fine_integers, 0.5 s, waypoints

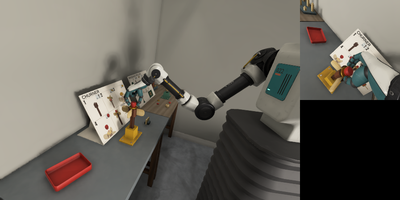R 592 -232 235, 1 1 -100, 100 4 1, 35, tips 15 22 124, 24 72 125, 6 72 125, -10 40 64, -21 39 58. Base. Camera 474 477 563, 3 -92 -38, -99 -8 11
59182,-23180,23507,-21683,-22672,-190,3512,1522,2173,12419,2358,7182,12511,631,7188,12520,-964,3994,6427,-2114,3938,5794,0,0,0

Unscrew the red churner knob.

59143,-23183,23355,-30276,-8255,21,3506,1503,2153,12419,2357,7190,12509,633,7197,12516,-964,3994,6627,-2074,3902,5919,-1,-16,-1
